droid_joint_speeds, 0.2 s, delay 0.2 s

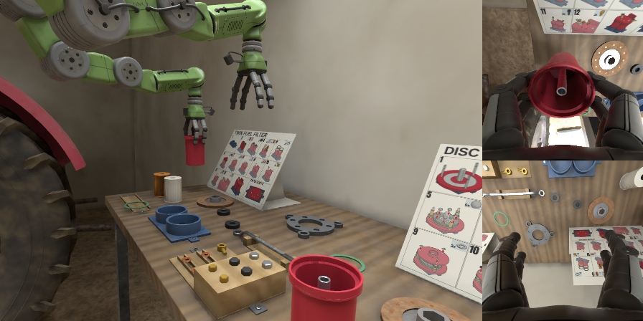R joints -17 41 56 13 124 142 52, 632 -24 1156, 0 0 -100, 1 100 0, 126, tips 18 -74 147, 18 74 147, -18 74 147, -18 -74 147. L joints 17 31 45 25 43 -124 116, 626 365 1020, 0 0 -100, -1 -100 0, 64, tips 19 40 146, 18 -41 146, -18 -41 146, -18 39 146. Torso joints 822. Base. Camera 126 -743 1109, 55 83 -14, 84 -55 2

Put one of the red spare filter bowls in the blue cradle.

[0.29, -0.78, 0.56, 0.25, -0.05, 0.07, -0.17, 0.00, 0.000, 0.000, 0.000, 0.000, 0.000, 0.000, 0.000, 0.000, 0.000, 0.000, 0.000, 0.000, -0.33, -0.79, 0.67, 0.18, 0.11, -0.15, 0.44, 0.61, 0.000, 0.000, 0.000, 0.000, 0.000, 0.000, 0.000, 0.005, 0.000, 0.000, 0.000, 0.000, 0.000, 0.000, 0.000, 0.00]
